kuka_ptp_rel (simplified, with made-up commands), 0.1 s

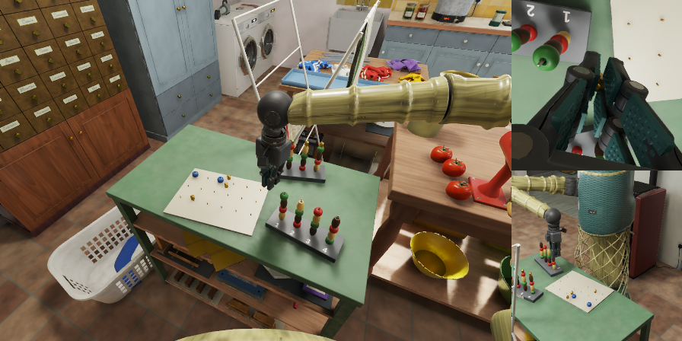R joints 106 35 74 114 99 78 -64, 652 -45 166, 0 0 -100, 65 76 1, 7. Torso joints 627. Base. Head 0 43. Camera 134 -1 681, 74 0 -68, 0 -100 0

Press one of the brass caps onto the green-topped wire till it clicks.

PTP_REL {A1 0.50, A2 1.63, A3 0.09, A4 1.29, A5 0.20, A6 0.57, A7 -2.34}
GRIP(0.0)
